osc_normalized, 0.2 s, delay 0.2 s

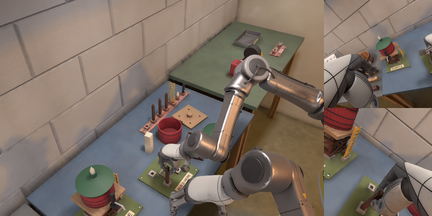R 701 39 103, 4 1 -100, 93 -36 3, 1, tips 17 39 133, 18 63 135, 7 49 68, -11 47 60. L 557 302 329, 0 0 -100, -100 0 0, 104, tips 9 10 133, 25 -112 135, 6 -113 135, -11 -113 131. Base. Camera 558 682 969, 19 -74 -64, -97 -24 -1

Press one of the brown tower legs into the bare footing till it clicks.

[0.000, 0.000, 0.000, 0.000, 0.000, 0.000, 0.76, -0.013, -0.057, 0.000, -0.008, 0.061, 0.000, 0.000, 0.003, 0.010, 0.000, -0.009, 0.024, 0.000, 0.000, 0.000, 0.000, 0.000, 0.000, -1.00, 0.000, 0.000, 0.000, 0.000, 0.000, 0.000, 0.000, 0.000, 0.000, 0.000, 0.000, 0.000, 0.000, 0.000, 0.000]
